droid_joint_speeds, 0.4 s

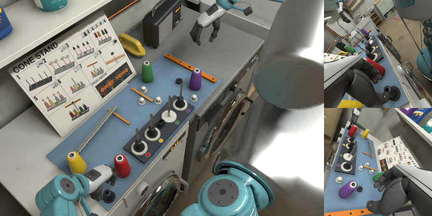R joints 97 78 -81 111 108 -64 -24, 447 -307 213, 0 0 -100, 57 82 0, 35, tips 15 22 124, 21 71 125, 4 72 125. L joints 72 82 -79 113 114 -57 -61, 379 311 81, 0 0 -100, -18 98 0, 35, tips 15 -22 124, 21 -72 125, 4 -72 125. Torso joints 310. Base. Camera 64 435 859, 38 -47 -79, -78 -62 0

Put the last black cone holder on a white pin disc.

[0.00, 0.00, 0.00, -0.01, 0.00, 0.00, -0.01, 0.64, 0.000, 0.000, 0.000, 0.000, 0.000, 0.000, 0.000, 0.000, 0.000, -0.04, -0.02, -0.02, -0.02, -0.01, 0.04, -0.03, 0.64, 0.000, 0.000, 0.000, 0.000, 0.000, 0.000, 0.000, 0.000, 0.000, 0.000, 0.000, 0.000, 0.000]
